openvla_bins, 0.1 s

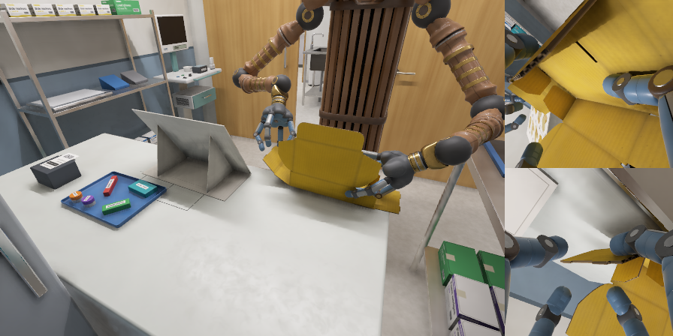R 80 -83 985, -15 95 -27, 90 2 -43, 66, tips 0 -43 179, 44 -1 179, 0 43 179, -43 0 179. L 352 48 870, -72 34 61, 56 81 20, 111, tips 0 34 179, 82 5 181, 0 -97 179, -78 -7 179. Base. Camera 549, -4 -86 -52

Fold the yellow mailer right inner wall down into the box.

137 124 118 129 130 126 86 128 128 128 128 128 128 128 128 128 128 128 128 128 128 128 128 128 128 156 128 128 128 128 128 128 128 128 128 128 128 128 128 128 128
